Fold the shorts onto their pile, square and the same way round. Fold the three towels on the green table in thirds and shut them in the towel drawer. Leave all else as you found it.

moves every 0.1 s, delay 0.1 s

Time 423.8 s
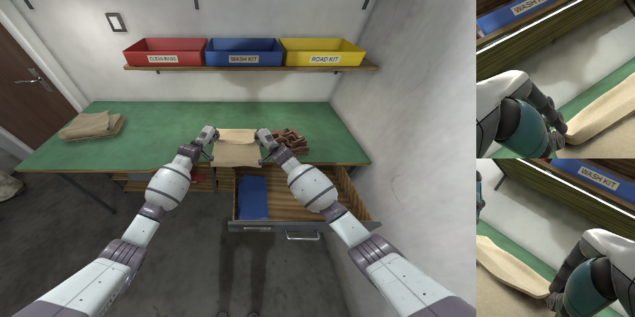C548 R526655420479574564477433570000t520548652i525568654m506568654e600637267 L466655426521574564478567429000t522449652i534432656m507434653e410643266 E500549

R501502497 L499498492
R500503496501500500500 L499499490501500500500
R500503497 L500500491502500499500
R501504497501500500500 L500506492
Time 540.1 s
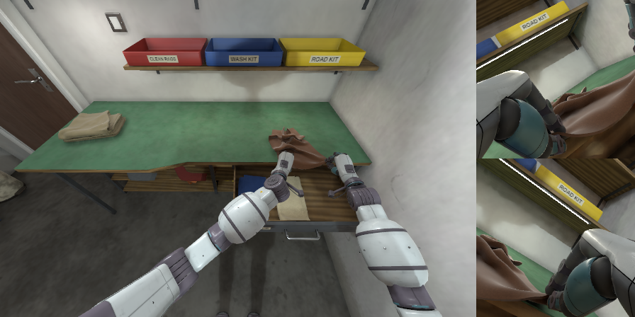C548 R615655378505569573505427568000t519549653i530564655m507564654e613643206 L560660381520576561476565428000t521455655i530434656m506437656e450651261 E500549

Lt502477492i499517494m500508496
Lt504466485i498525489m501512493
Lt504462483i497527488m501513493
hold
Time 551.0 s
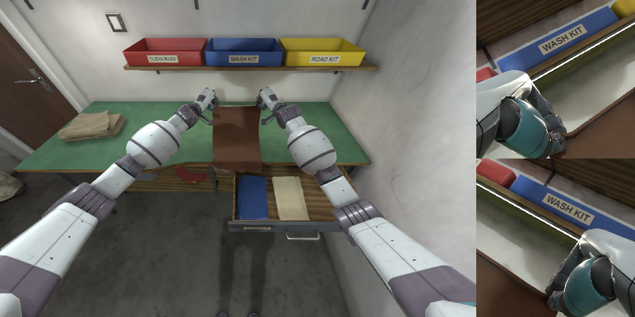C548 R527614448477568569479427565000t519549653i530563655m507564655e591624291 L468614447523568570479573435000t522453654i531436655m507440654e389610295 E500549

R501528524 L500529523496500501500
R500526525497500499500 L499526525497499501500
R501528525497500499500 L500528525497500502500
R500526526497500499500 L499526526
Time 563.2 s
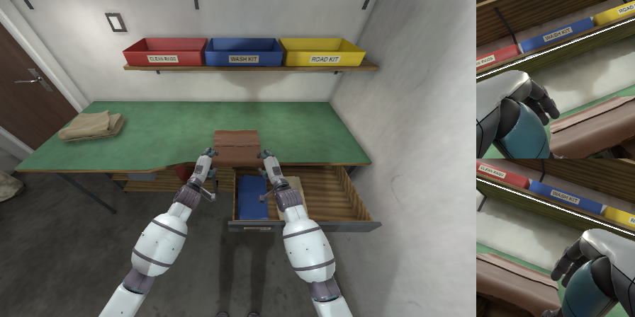C548 R528658378472564572500426567048t521524653i530592654m506592654e572659212 L469658380528563573500576435064t521484653i530400655m506400655e409655219 E500549

R500511502 L500514504501500500500
R499509504 L500512505
R500506509 L500510508
R500504513 L500507511
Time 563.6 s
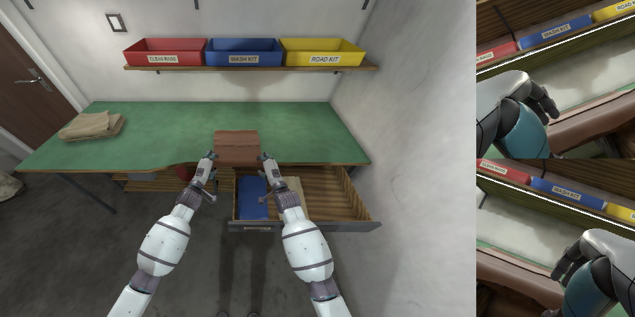C548 R527663379472564572500426567048t521524653i530592654m506592654e572659212 L469664382527562574500577436064t521484653i530400655m506400655e414656218 E500549

R500503514 L500504512
R500501512 L500502510
R500500508 L500498507
R500498505 L500498504
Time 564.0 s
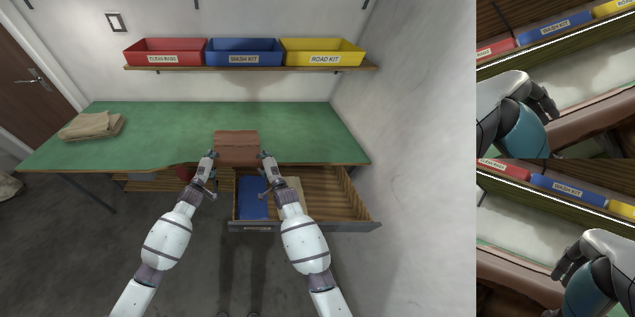C548 R528665384472564572500426567048t521524653i530592654m506592654e572659218 L469666387528562574500577436064t521484653i530400655m506400655e415656222 E500549

R500499502
R500500501
hold
hold
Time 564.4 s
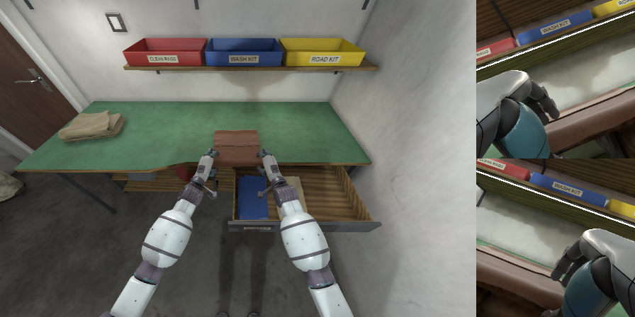C548 R528664386472564572500426567048t521524653i530592654m506592654e572659219 L469665388528562573500577436064t521484653i530400655m506400655e415656223 E500549

R500499500t500502500i500499500m500498500 Lt500496500i500502500m500502500
R499498500t500505500i500496500m500495500 L499499498501499499500t500493500i500505500m500505500
R499498500 L500498498m500505500
R500498498i500496500m500495500 L500498497500500500500t500495500i500506500m500505500
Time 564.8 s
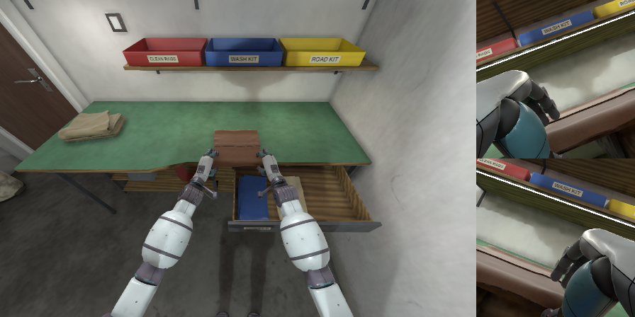C548 R527664386472564572500426567043t521526653i530590654m506589654e572659219 L469665387528561574501577436057t521480653i530403655m506403655e416657223 E500549

R500498497t500503500i500496500m500495500 L500498498t500496500i500506500m500505500
R500499497i500496500m500495500 L499499497i500506500m500505500
R500499497t500503500i500496500m500495500 L500498497t500497500i500506500m500505500
R500498497t500503500i500496500m500495500 L500497497t500497500i500507500m500505500
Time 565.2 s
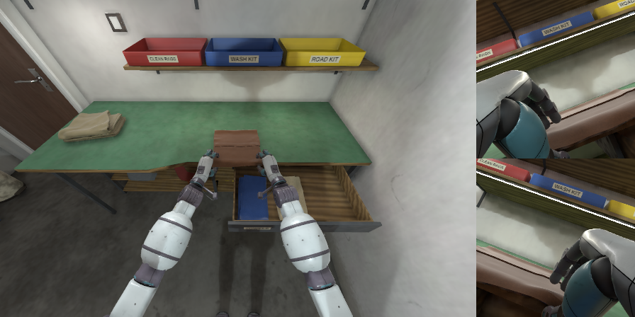C548 R527663384472564572500426567034t521530653i530585654m506583654e572659218 L469664386527562574500577436046t521476653i530410655m506409655e416657222 E500549

R500498498t500503500i500496500m500495500 L501497497t500496500i500507500m500505500
R500498498t500503500i500496500m500495500 L500498496t500496500i500507500m500505500
R500498498t500503500i500496500m500495500 L500498497t500496500i500507500m500505500
R500498497t500504500i500496500m500495500 L500498497t500496500i500507500m500505500
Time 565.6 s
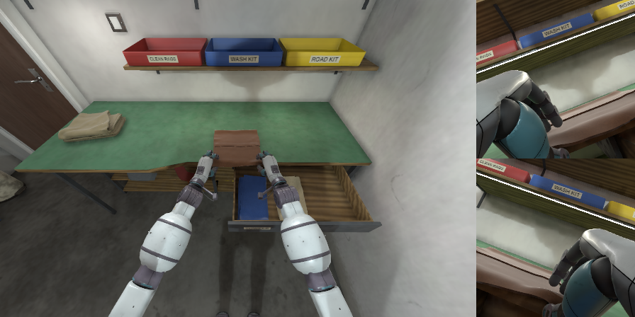C548 R527662383472564572500426567026t521533653i530580654m506577654e572659217 L469663385527562574500577436034t521472653i530419655m506415655e415656220 E500549

R500498498t500504500i500496500m500495500 L500498497t500496500i500507500m500505500
R500498498t500504500i500496500m500495500 L500498496t500495500i500507500m500505500
R500498498t500504500i500496500m500495500 L500498497t500495500i500507500m500505500
R500498497t500504500i500496500m500495500 L500498497t500495500i500507499m500505500
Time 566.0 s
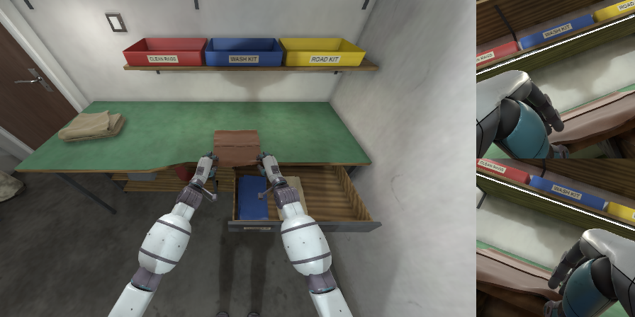C548 R527662382472564572500426567016t522537653i530576654m506571655e572659216 L469662383527562574500577436022t522467653i530427655m506421655e414656219 E500549

Rt500504500i500496500m500495500 L500498497t500495500i500507499m500505500
R500499498t500504500i500496500m500494500 L500498497t500495500i500507500m500505500
Rt500504500i500496500m500494499 L500499498t500495500i500505500m500505500
Rt499504500i500496500m500494499 L500499498t500495500i500506499m500506500
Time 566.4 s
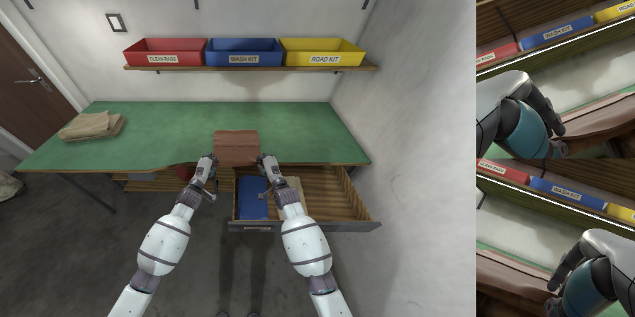C548 R527661382472564572500426567007t522541653i530571654m506566655e572659216 L469662382527561574500577436010t522461653i530435656m506428655e414656218 E500549

Rt499505500i500495500 L500498498t500495500m500506500
Rt499505500i500495500 L500498497t500494500m500506500
Rt500506500i500495500 Lt500497500m500506500
Rt500507499i500494499 Lt500498499m500506499
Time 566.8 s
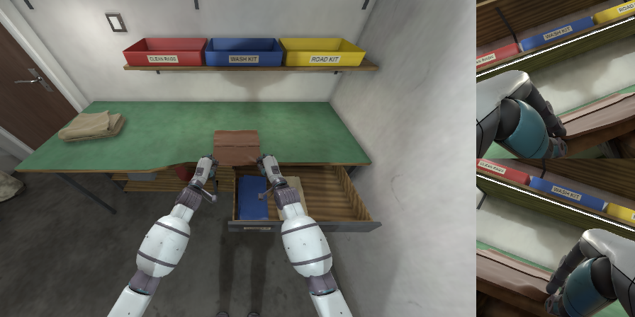C548 R527661382472564572500426567000t521544654i530567655m505563655e572659215 L469661381527562574500577436002t521458654i530438655m506434655e413656217 E500549

Rt500504499 Lt501489497i499506498m500503498
Rt501516495i500490496m501493497 Lt502476492i499514494m500506496
Rt503528489i499483492m501489495 Lt504464486i498521490m500509494
Rt504537484i499477489m502487493 Lt504463485i498523489m501510495
